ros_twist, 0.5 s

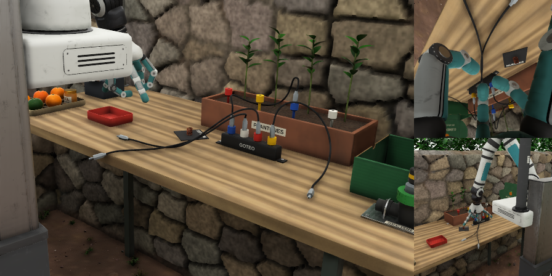R 387 207 168, 29 -12 -95, 95 -6 30, 26, tips 0 -21 133, 112 -37 130, 13 17 132, -12 17 133, -113 -36 129. Base. Camera -331 -832 476, 65 69 -33, 73 -68 4

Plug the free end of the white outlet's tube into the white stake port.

twist: {linear: {x: -0.130, y: 0.063, z: -0.166}, angular: {x: -0.37, y: 0.06, z: 1.39}}
gripper: {position: 0.027}
thumb: {thumb_x: 0.000, thumb_y: 0.000, thumb_z: 0.000}
index: {index_x: 0.000, index_y: 0.000, index_z: 0.000}
middle: {middle_x: 0.000, middle_y: 0.000, middle_z: 0.000}
ring: {ring_x: 0.000, ring_y: 0.000, ring_z: 0.000}
little: {little_x: 0.000, little_y: 0.000, little_z: 0.000}
cmd_vel: {linear: {x: 0.000, y: 0.000}, angular: {z: 0.000}}
